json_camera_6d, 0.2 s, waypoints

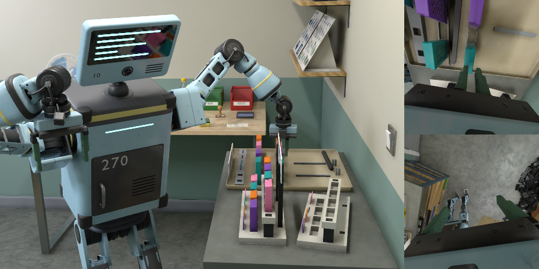R -358 68 1297, 2 96 28, -85 17 -50, 110. L 340 78 2124, 4 96 29, 98 2 -20, 17. Base. Camera 833, -3 -96 -28
{"right": {"position": [-0.358, 0.068, 1.297], "rotation": [0.527, 0.229, -0.818, -0.849, 0.168, -0.500], "gripper": 0.110}, "left": {"position": [0.340, 0.078, 2.124], "rotation": [0.200, -0.291, 0.936, 0.979, 0.025, -0.202], "gripper": 0.017}, "base": [0.000, 0.000, 0.000]}

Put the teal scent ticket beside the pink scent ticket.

{"right": {"position": [-0.358, 0.068, 1.297], "rotation": [0.527, 0.229, -0.818, -0.849, 0.167, -0.501], "gripper": 0.110}, "left": {"position": [0.303, 0.066, 2.159], "rotation": [0.184, -0.292, 0.939, 0.982, 0.019, -0.186], "gripper": 0.017}, "base": [0.000, 0.000, 0.000]}
